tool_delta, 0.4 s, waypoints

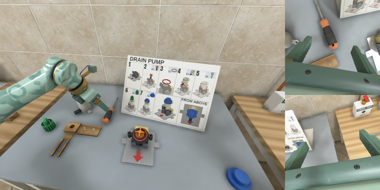R 461 98 180, 18 63 75, 98 -3 -21, 110. L -191 366 396, 27 91 30, 74 0 -67, 86. Base. Head 8 39. Camera 488, 0 63 78, 100 0 0

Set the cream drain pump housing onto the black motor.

R500500500 L470343505513504472500 B500500500
